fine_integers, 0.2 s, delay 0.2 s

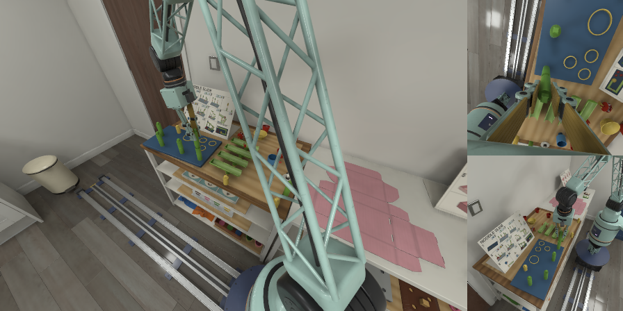R 737 146 204, -13 -13 -98, 74 -68 -1, 26. Base. Head -20 43. Camera 58 182 666, 69 -25 -68, -34 -94 0
73713,14557,20387,28020,12324,-2658,2647,0,0,0,-3478,7521

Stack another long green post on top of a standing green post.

73733,14564,18878,28017,12326,-2642,2052,18,12,1,-3485,7521
